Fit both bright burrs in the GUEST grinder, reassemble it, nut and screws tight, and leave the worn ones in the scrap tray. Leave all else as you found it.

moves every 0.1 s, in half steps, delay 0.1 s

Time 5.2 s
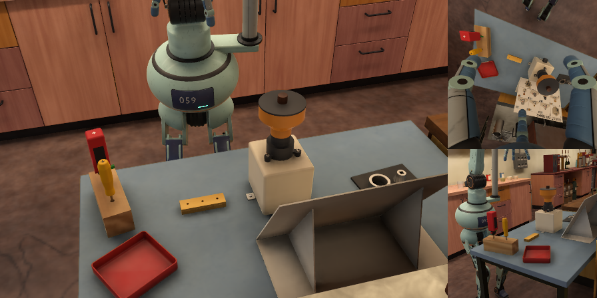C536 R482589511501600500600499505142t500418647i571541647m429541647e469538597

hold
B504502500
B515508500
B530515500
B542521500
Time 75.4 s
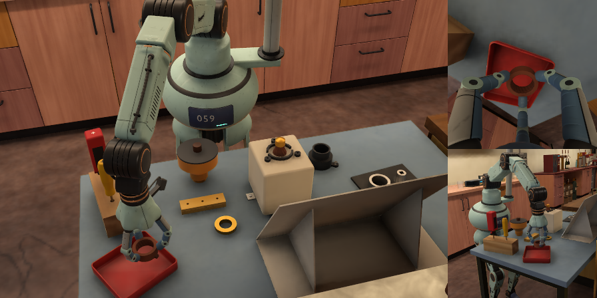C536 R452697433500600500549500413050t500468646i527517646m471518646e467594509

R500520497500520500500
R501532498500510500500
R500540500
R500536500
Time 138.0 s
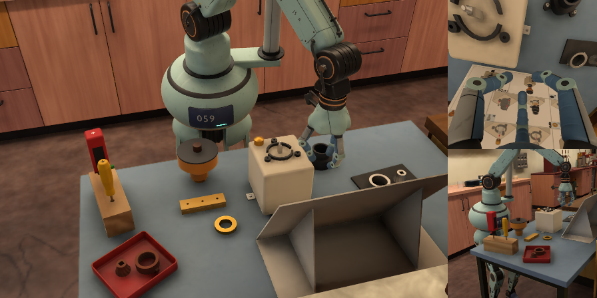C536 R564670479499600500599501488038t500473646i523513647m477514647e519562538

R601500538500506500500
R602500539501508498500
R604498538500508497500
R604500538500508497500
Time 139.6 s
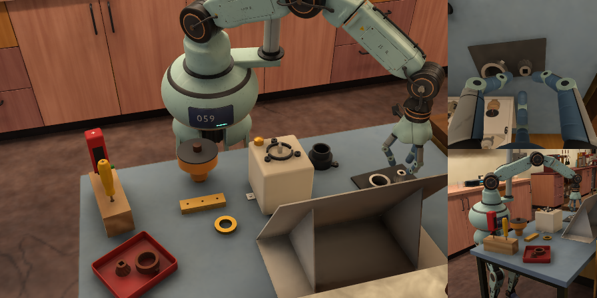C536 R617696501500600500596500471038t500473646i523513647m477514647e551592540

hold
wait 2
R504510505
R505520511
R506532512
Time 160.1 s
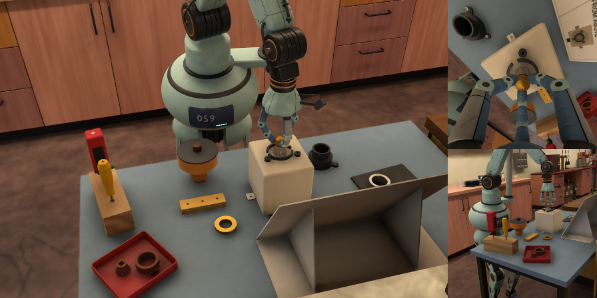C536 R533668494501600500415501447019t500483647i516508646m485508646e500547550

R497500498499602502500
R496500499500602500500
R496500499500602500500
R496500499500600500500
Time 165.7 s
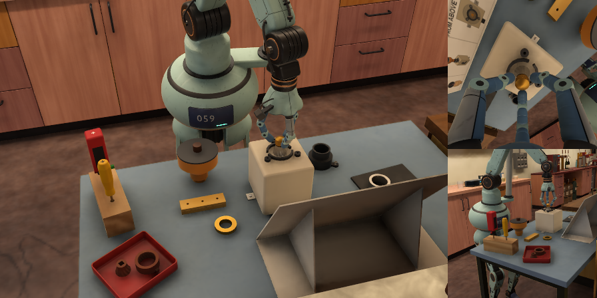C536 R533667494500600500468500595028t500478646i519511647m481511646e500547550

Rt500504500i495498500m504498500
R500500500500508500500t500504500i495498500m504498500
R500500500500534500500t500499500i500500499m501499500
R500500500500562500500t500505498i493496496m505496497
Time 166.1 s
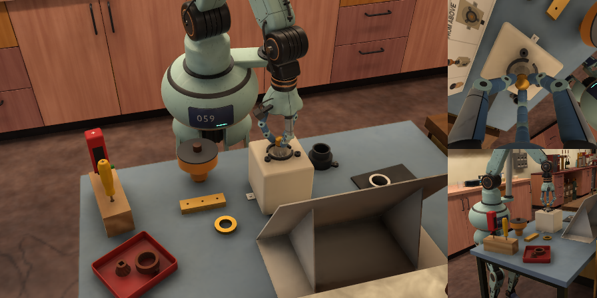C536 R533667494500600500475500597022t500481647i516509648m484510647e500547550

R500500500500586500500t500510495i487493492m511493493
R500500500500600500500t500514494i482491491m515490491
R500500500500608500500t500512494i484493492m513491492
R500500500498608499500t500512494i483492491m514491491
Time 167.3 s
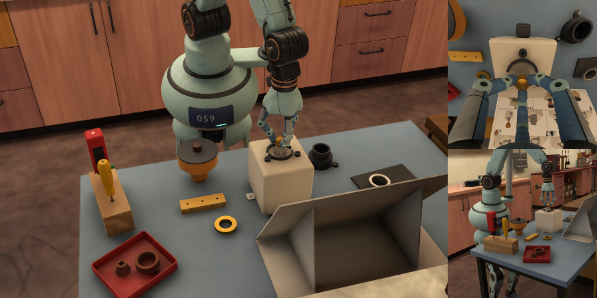C536 R533668494500600500589500455019t500482646i515508646m485509646e500547550

R498498499500606500500
R500498500500606500500
R499500502500606500500
R499500502500608500500
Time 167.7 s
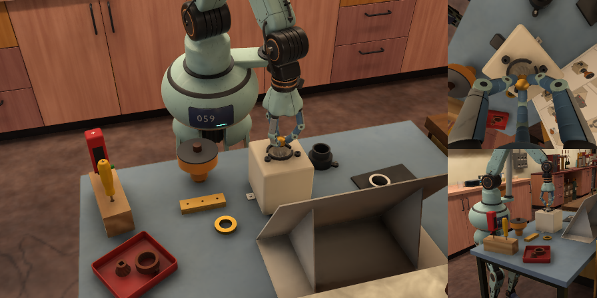C536 R533668493500600500529500404019t500482646i515508646m485509646e500547550

R499498502500608500500
R499498502498608499500
R499500502498608499500
R499498502500608500500
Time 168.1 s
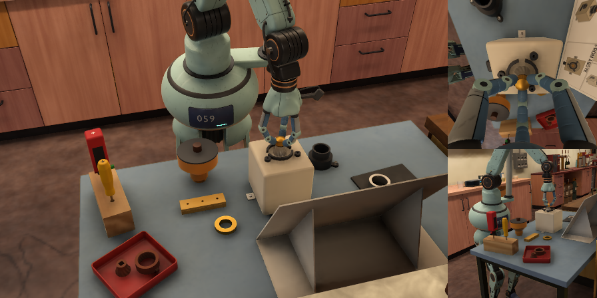C536 R533668493500600500450500413019t500482646i515508646m485509646e500547550

R499498502500606500500
R499500502500606500500
R499498502500608500500i484493492
R500498500500608500500
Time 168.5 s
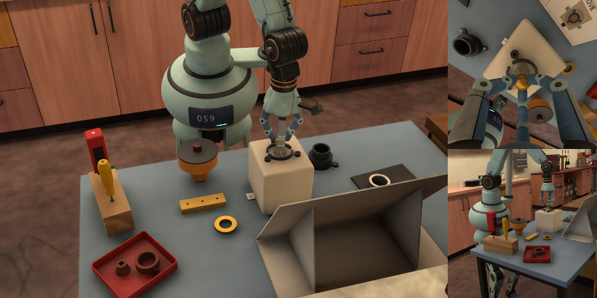C536 R533668493500600500403500476019t500482646i515508646m485509646e500547550

R500500500500606500500
R502500501500604500500
R502498501500594500500
R500498500500576500500
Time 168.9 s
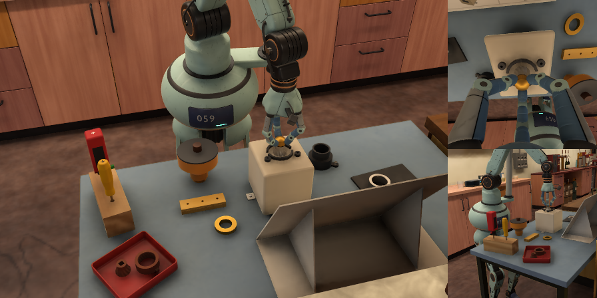C536 R533668493500600500415500552019t500482646i515508646m485509646e500547550

R500500500500544500500
hold
Rt500508497i488496495m510492495
hold
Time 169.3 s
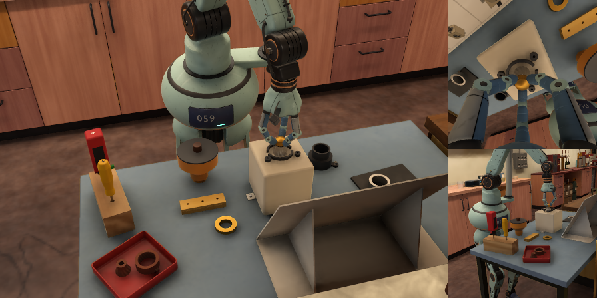C536 R533668493500600500432500573019t500482646i515508646m485509646e500547550

Rt500506498i491497496m508494496
Rt500502499i497498499m503498499
R502500501500494500500t500499500i501500500m500501500
R502500501500466500500t500497500i503501500m498502500
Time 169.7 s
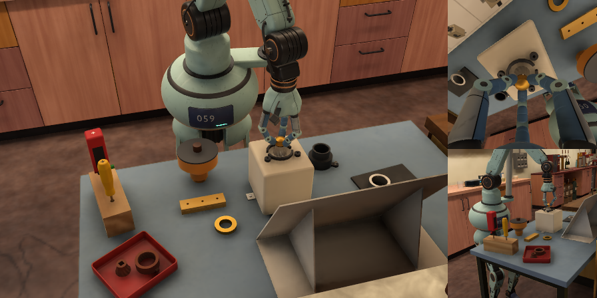C536 R533668493500600500432500573021t500481646i516509647m484509646e500547550

R500500500500436500500t500496500i503502500m497502500
R500500500500414500500
R500500500500402500500t500499500
R500500500500396500500t500499500i502501500m498501500
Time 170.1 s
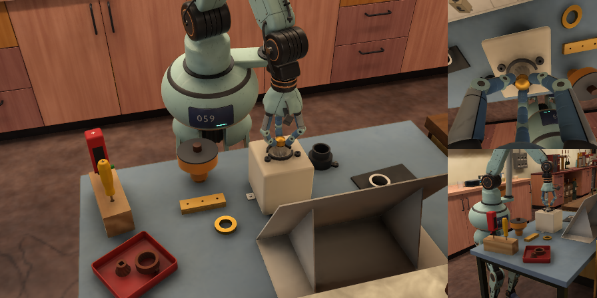C536 R533668494500600500404500529028t500477646i519511647m481511646e500547550

R500500500500394500500t500499500i502501500
R500500500500392500500m498501500
R500500500500394500500t500499500
R500500500500392500500t500499500m499500500
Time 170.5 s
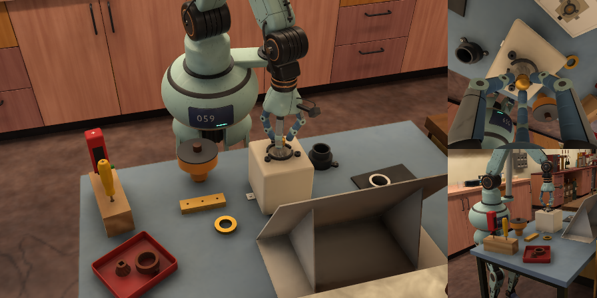C536 R533668494500600500413500451031t500476646i520512647m480512646e500547550

R500500500500390500500
R498500499502392501500
R498500499502394501500
R500500500500394500500
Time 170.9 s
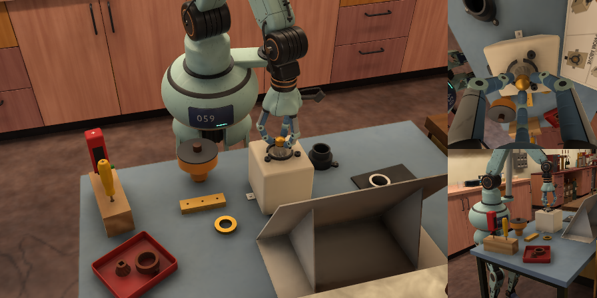C536 R533668493500600500476500403032t500476646i521512647m479512647e500547550

R500500500500392500500
R500500500502392501500
R500500500502394501500
R500500500500392500500
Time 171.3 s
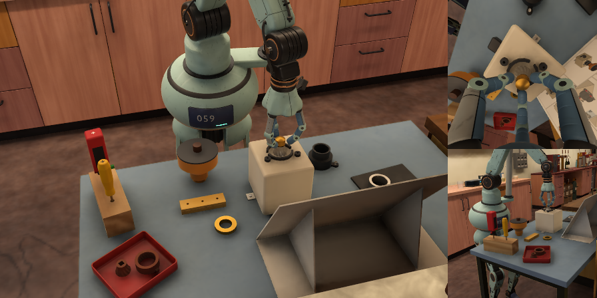C536 R533668493500600500554500416032t500476646i521512647m479512647e500547550

R500500500500392500500
R500500500500392500500
R500500500500392500500
R500500500502394501500
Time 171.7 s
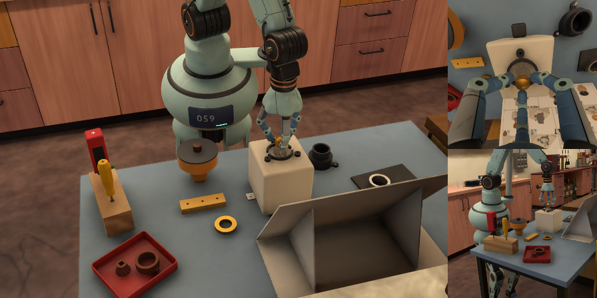C536 R533668493500600500598500482032t500476646i521512647m479512647e500547550

R500500500502394501500
R502500501500394500500
R500500500500392500500
R500500500500394500500
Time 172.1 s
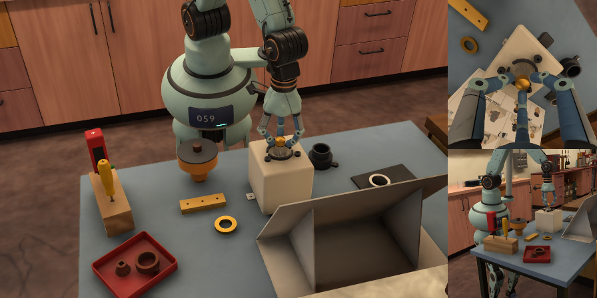C536 R533668494500600500581500558032t500476646i521512647m479512647e500547550

R500500500500392500500
R500500500500392500500
R500500500500396500500
R500500500500406500500
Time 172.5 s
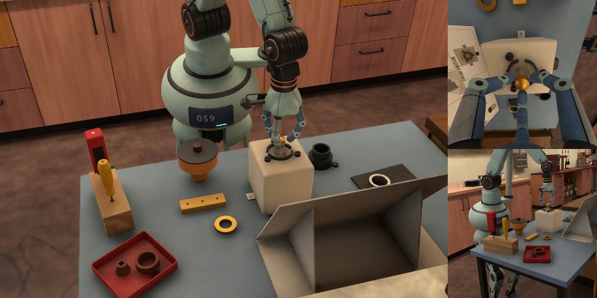C536 R533668494500600500514500599032t500476646i521512647m479512647e500547550

R500500500500422500500
R500500500500456500500
R500500500500486500500
hold
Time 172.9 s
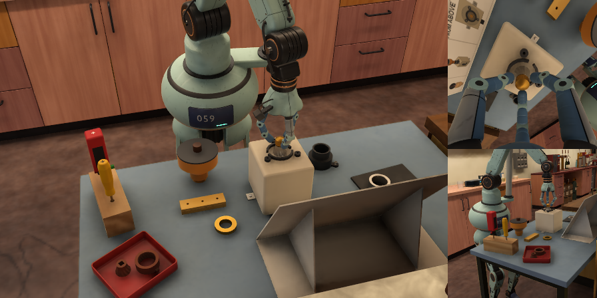C536 R533668494500600500468500595032t500476646i521512647m479512647e500547550

hold
Rt500504500i495497500m504498500
R500500500500502500500
R500500500500504500500t500504500m504498500
R500500500500504500500t500504500i495497500m504497500
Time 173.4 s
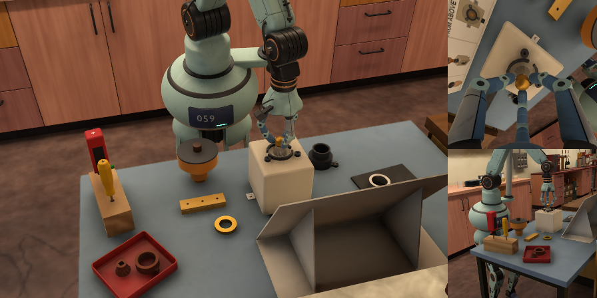C536 R533668494500600500469500595025t500479646i517510647m482511647e500547550

R500500500500504500500t500504500i499499499m504497500
R500500500500508500500t500502500m504497500
R500500500500532500500t500504498i493496496m506497497
R500502500500562500500t500508496i487493494m510494494
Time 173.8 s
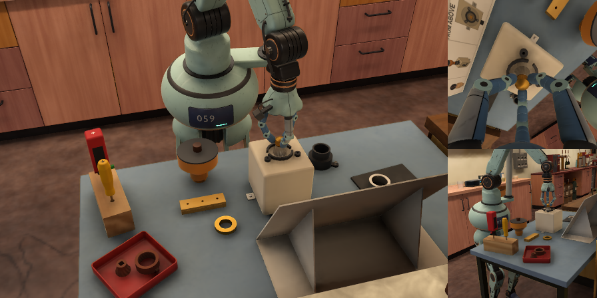C536 R533668494500600500475500597022t500481647i517509647m484510647e500547550

R500502500500588500500t500509495i486493493m511493493
R500500500500600500500t500509496i486493494
R500500500500606500500t500510496i485492493m513492493
R500500500500606500500t500511495i483492492m514491492
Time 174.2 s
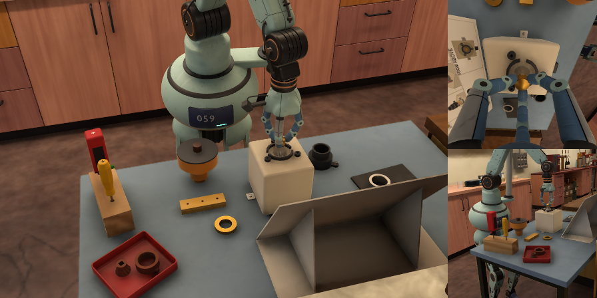C536 R533668494500600500541500591020t500482646i516508646m485509646e500547550

R500500500500608500500t500512495i483491491
R500500500500608500500t500512494m515491491
R500500500500608500500
R500500500500608500500
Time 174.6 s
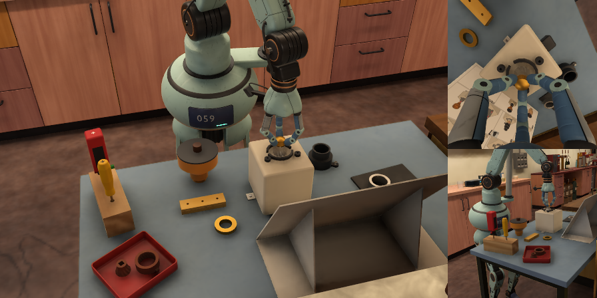C536 R533668494500600500594500533019t500482646i515508646m485509646e500547550

R500500500500608500500
R500500500500606500500
R499500502500606500500
R499500502500608500500
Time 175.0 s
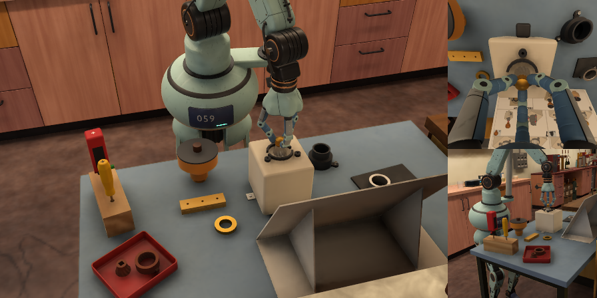C536 R533668493500600500589500455019t500482646i515508646m485509646e500547550

R500500500500608500500
R500500500500608500500
R499498502500608500500
R499500502500608500500
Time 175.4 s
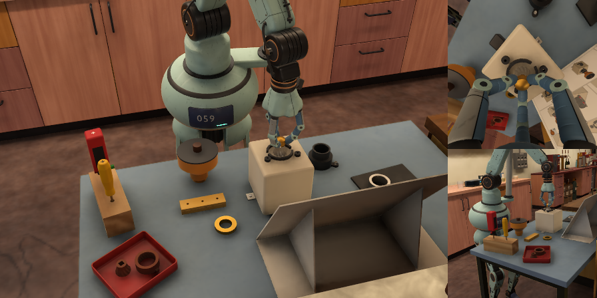C536 R533668493500600500528500404019t500482646i515509646m485509646e500547550

R499500502500606500500
R499498502500608500500
R500500500499608502500t500511495m514489491
R500500500499608502500
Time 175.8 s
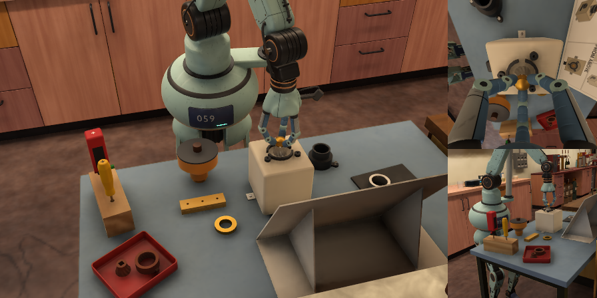C536 R533668493500600500450500414019t500482646i515508647m485509646e500547550

R500498500500606500500
R499500502500606500500
R502500501498608499500
R502498501498608499500
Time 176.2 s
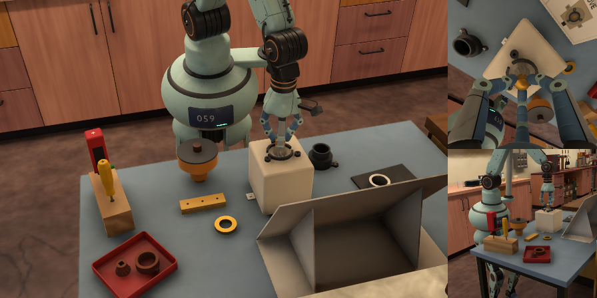C536 R533668493500600500403500477019t500482646i515508647m485509646e500547550

R500498500500606500500
R500500500500606500500
R502500501500594500500
R500498500500576500500
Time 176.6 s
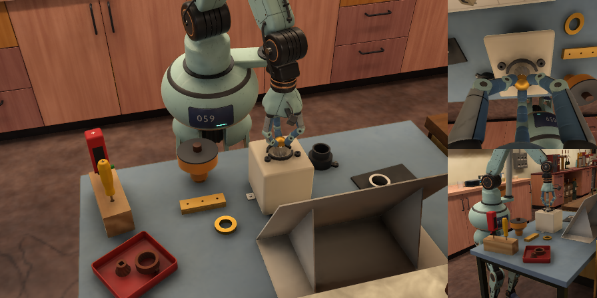C536 R533668494500600500415500553019t500482646i515508647m485508646e500547550

R500500500500544500500
Rt500510495i486493492m513492493
Rt500508497i489494495m510494495
hold
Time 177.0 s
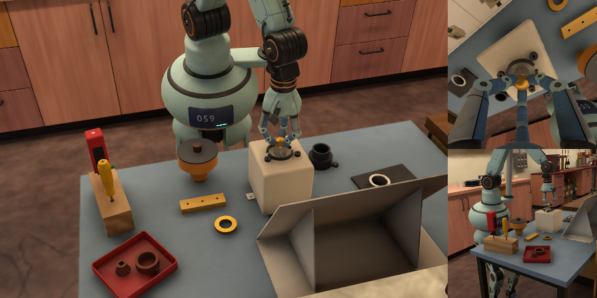C536 R533668494500600500433500574020t500481646i515508647m484509646e500547550

Rt500506497i491495496m508495496
Rt500502499i497498499m503498499
R500500500500492500500t500499500i501500500m499500500
R500500500500466500500t500497500i503502500m497501500
R500500500500438500500t500496500i504502500m496502500
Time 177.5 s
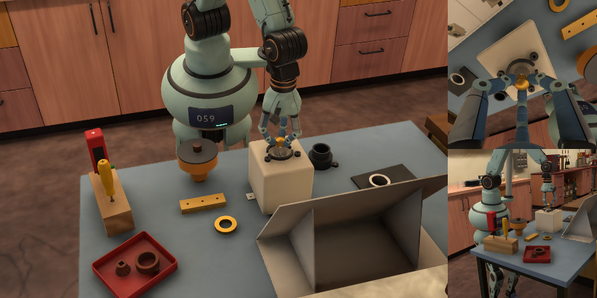C536 R533668494500600500425500566023t500480646i516510647m483509647e500547550

R501500498500414500500
R500500500500398500500i504502500m498502500
R500500500502392501500m499502500
R500500500502392501500t500499500m499501500
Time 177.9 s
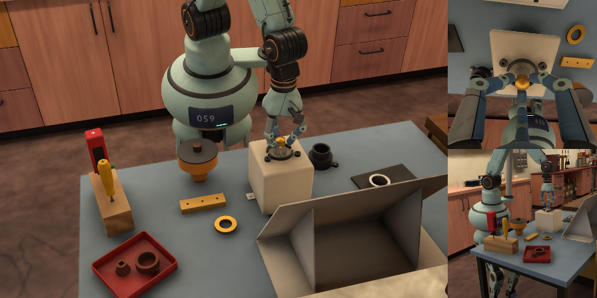C536 R533668494500600500400500499031t500477646i521512647m480511646e500547550

R500500500500394500500m499501500
R500500500500392500500
R500500500500392500500
R500500500501394498500
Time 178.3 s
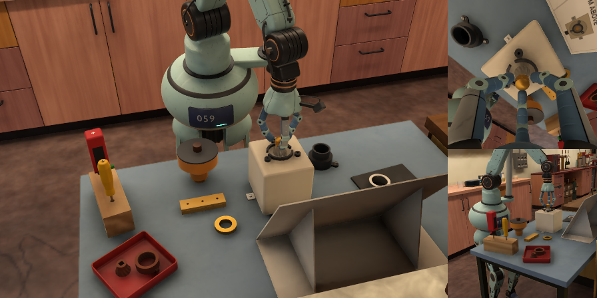C536 R533668494500600500432500427033t500476646i521512647m479512646e500547550

R500500500500394500500
R500500500500392500500
R500500500502392501500
R500500500502392501500
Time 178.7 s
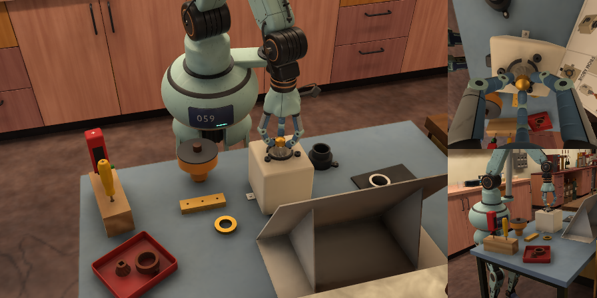C536 R533668494500600500505500400033t500476646i521512647m479512646e500547550

R500500500500392500500
R500500500500392500500
R500500500500392500500
R500500500500392500500
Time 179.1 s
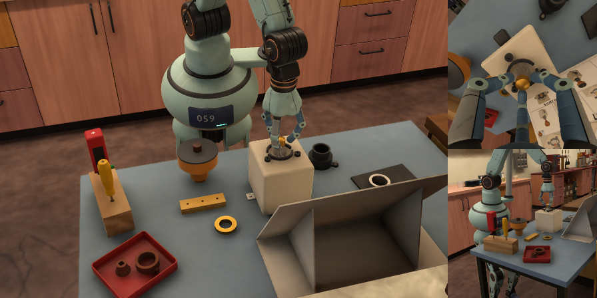C536 R533668494500600500577500436033t500476646i521512647m479512646e500547550

R500500500500394500500
R500500500502392501500
R500500500502390501500
R500502500500392500500
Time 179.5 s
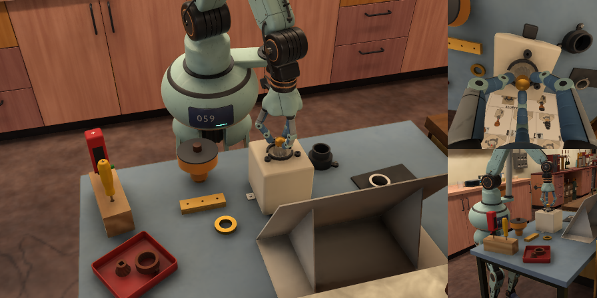C536 R533668494500600500599500512033t500476646i521512647m479512646e500547550

R500502500500392500500
R500500500500392500500
R500500500500392500500
R500500500500392500500
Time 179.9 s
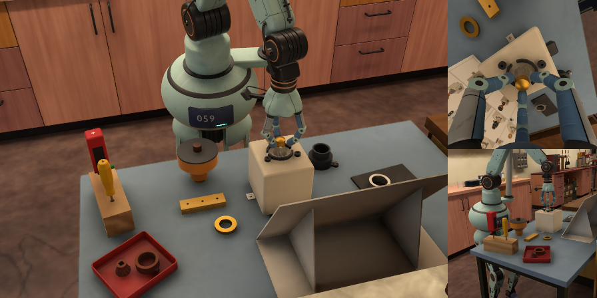C536 R533668494500600500559500581033t500476646i521512647m479512646e500547550

R500500500500394500500
R500500500500396500500
R500500500500404500500
R500500500500422500500
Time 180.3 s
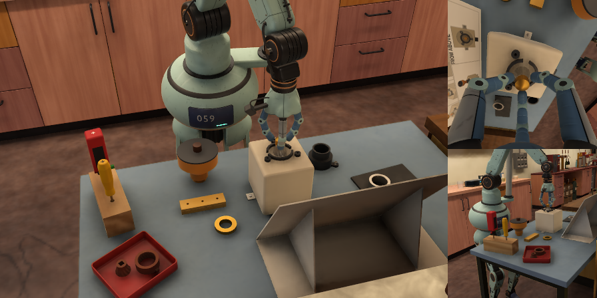C536 R533668494500600500486500599033t500476646i521512647m479512646e500547550

R500500500500456500500
R500500500500486500500
hold
hold
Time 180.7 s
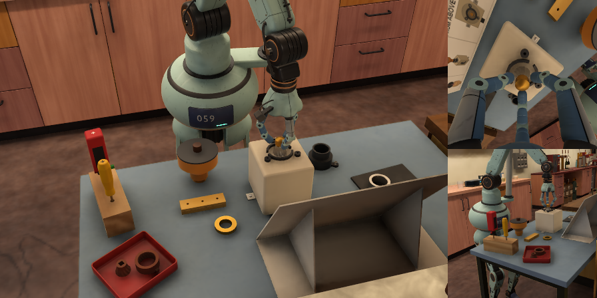C536 R533668494500600500467500594033t500476646i521512647m479512646e500547550

Rt500504500i495497500m504498500
R500500500500502500500
R500500500500504500500t500504500m504498500
R500500500500504500500t500504500i495497499m504498500
R500500500500504500500t500504500i495497499m504498500
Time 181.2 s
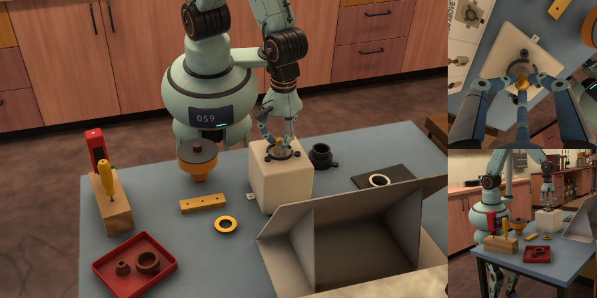C536 R533668494500600500469500595024t500480646i517509647m483510647e500547550

R500500500500508500500t500499500i499500499m504497500
R500500500500532500500t500504498i494497497m506497497
R500500500500562500500t500509495i487493493m511493493
R500500500500586500500
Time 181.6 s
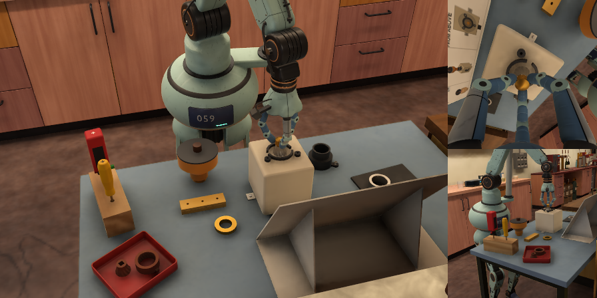C536 R533668494500600500494500600021t500481646i516508646m485510647e500547550

R500500500500600500500t500508497
R500498500500606500500t500508497m511492494
R500498500500608500500t500510496i486494493m512491493
R500498500500608500500t500511495i484493492m514490492
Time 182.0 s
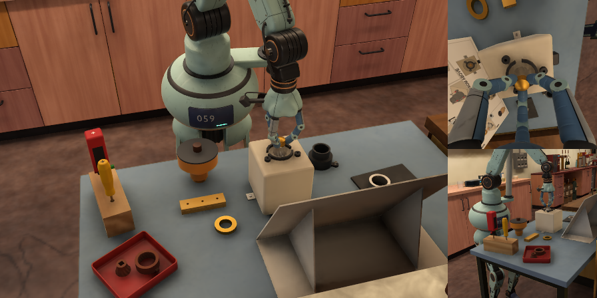C536 R533668494500600500566500575020t500482646i516508646m485509646e500547550

R500498500500606500500i483492491m515490491
R500498500500608500500t500511495
R500498500500608500500
R500498500500608500500
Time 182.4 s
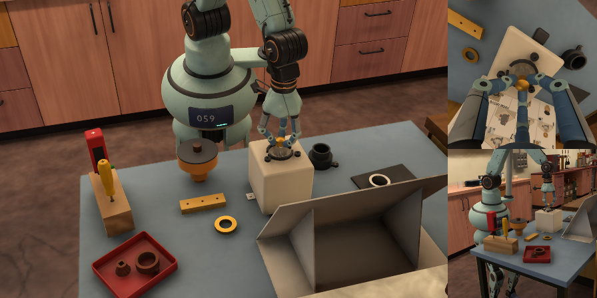C536 R533668494500600500600500504019t500482646i515508646m485509646e500547550

R500498500500608500500
R500498500500608500500
R500498500500608500500
R498498499500606500500
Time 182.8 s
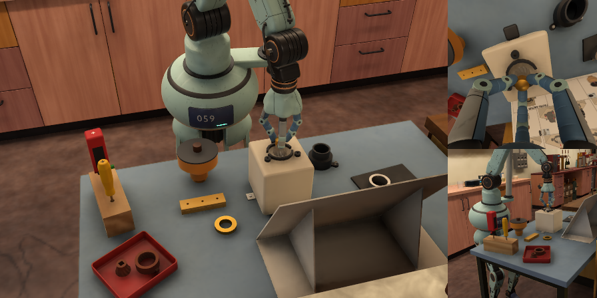C536 R533668494500600500571500430019t500482646i515508646m485509646e500547550

R497498500500606500500
R499498502500606500500
R499498502500608500500
R499498502499608502500i483493491m514489491
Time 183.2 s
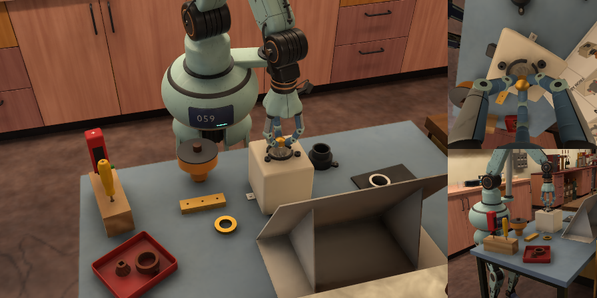C536 R533669493500600501498501400019t500482646i515508646m485509646e500547549

R499498502499606502500
R499498502498606499500
R499498502498608499500
R499498502500608500500
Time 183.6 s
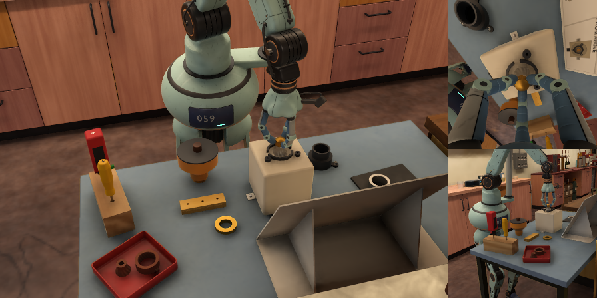C536 R533669493500600500426500432019t500482646i515508646m485509646e500547550

R499498502500608500500
R499498502500606500500
R500498503500606500500
R500498503500608500500
